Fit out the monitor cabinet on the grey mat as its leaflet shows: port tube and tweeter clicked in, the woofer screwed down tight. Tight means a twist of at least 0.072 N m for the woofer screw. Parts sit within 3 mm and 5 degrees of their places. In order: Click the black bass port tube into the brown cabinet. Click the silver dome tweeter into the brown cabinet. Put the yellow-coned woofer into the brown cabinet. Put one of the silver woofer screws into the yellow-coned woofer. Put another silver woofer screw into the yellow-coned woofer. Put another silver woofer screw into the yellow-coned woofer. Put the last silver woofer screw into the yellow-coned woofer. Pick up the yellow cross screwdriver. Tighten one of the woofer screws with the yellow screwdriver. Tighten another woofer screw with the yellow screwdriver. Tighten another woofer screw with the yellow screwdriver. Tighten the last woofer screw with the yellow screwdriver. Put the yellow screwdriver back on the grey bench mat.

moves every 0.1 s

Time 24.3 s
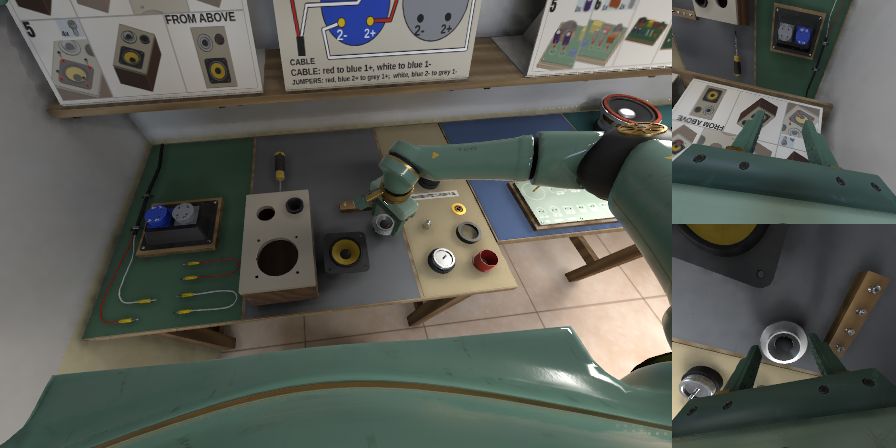C559 R532641335500600500440500580063e592555306 L385532356509597524401511495053e434501300 E495559

R500500499501500500460
R500500500500500500460
R500500500500500500490
R500499500500500500490
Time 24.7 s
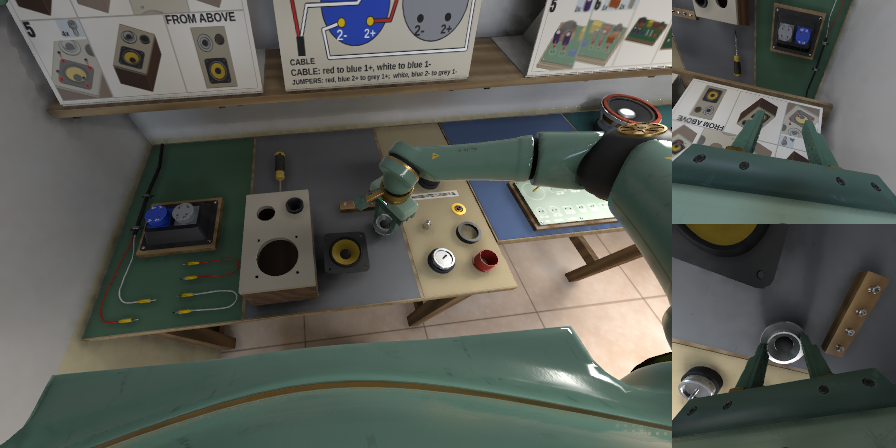C559 R532641335500600500440500580045e592555306 L385532356509597524401511495053e434501300 E495559

R501499500500500500490
hold
R500500499
hold
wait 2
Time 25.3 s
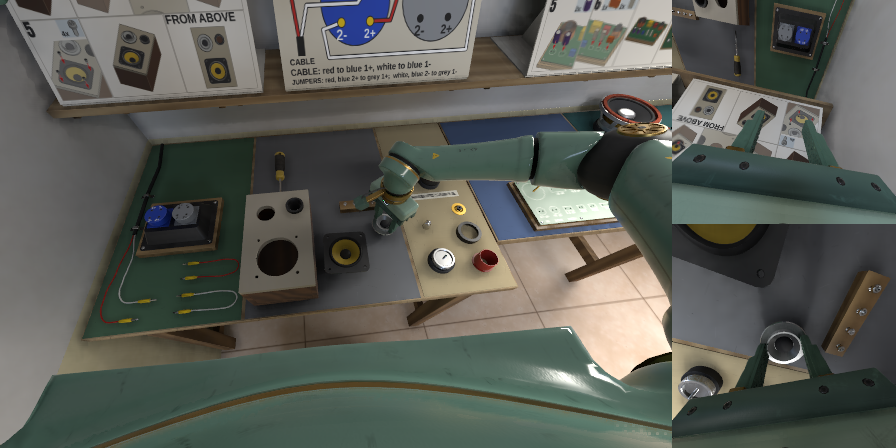C559 R532641335500600500440500580045e592555306 L385532356509597524401511495053e434501300 E495559

R500492499
R497482499
R487468500
R474458498
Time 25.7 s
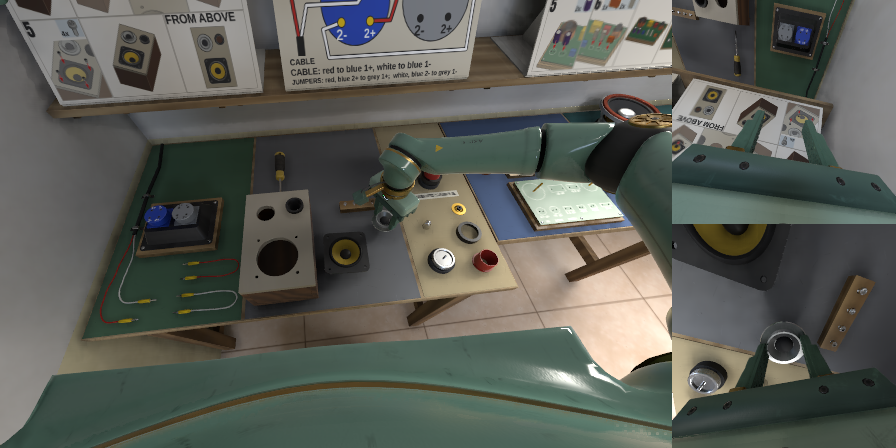C559 R530634335500600500440500580045e592552307 L385532356509597524401511495053e434501300 E495559

R459455497
R448458496
R442463496
R439467496e450490512
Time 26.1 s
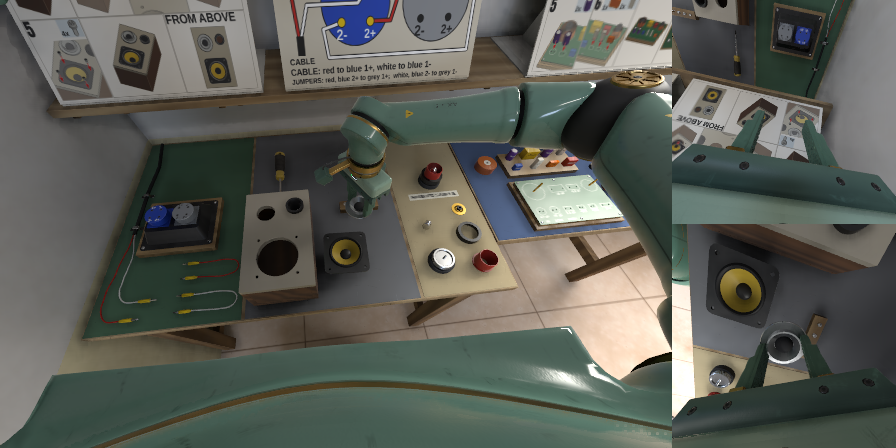C559 R514619334501600500440500580045e578543314 L385532356509597524401511495053e434501300 E495559

R438471496
R438473496
R437476496
R437481496
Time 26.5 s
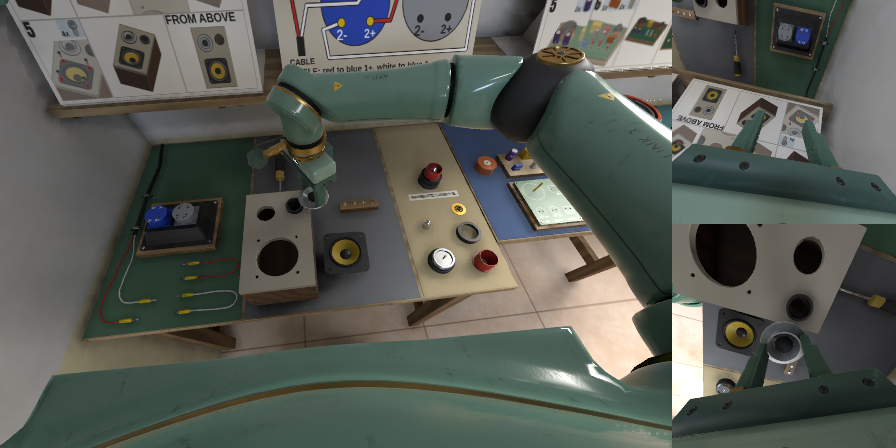C559 R484606332501600500440501580045e554539316 L385532356509597524401511495053e434501300 E495559

R440488496
R446497497
R461509498
R478518499
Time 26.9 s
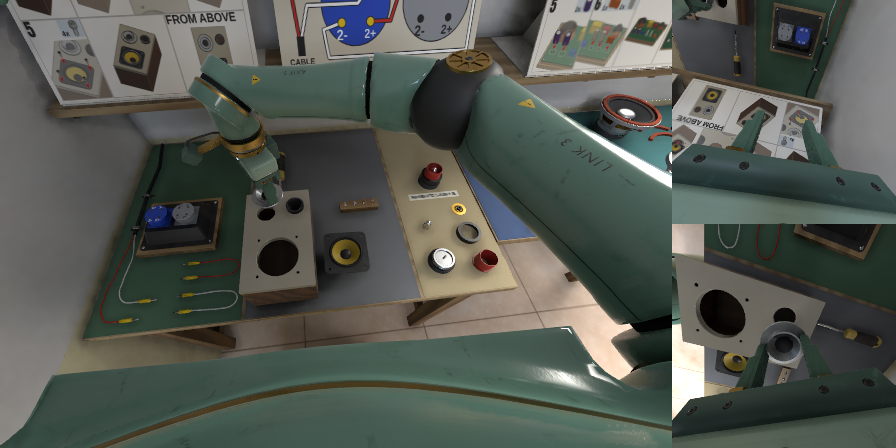C559 R464604331501600500440501580045e530539311 L385532356509597524401511495053e434501300 E495559

R492519500
R499515501
R500508500
hold
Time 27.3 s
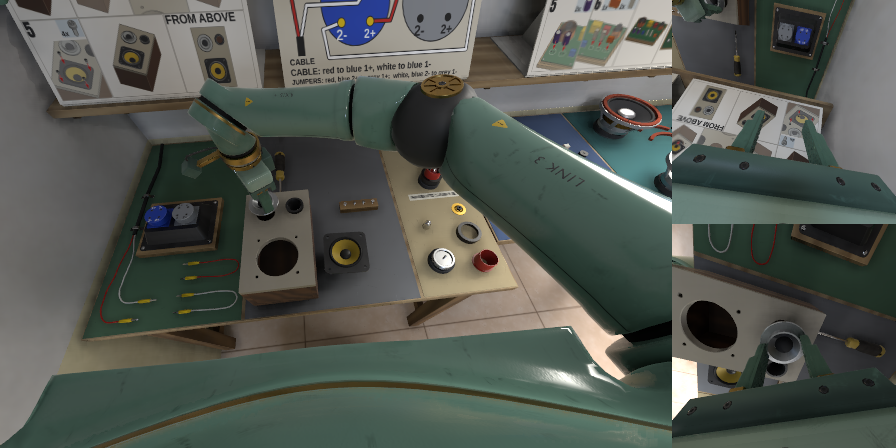C559 R460611331500600500440500580045e527543309 L385532356509597524401511495053e434501300 E495559

R501500500
hold
hold
hold
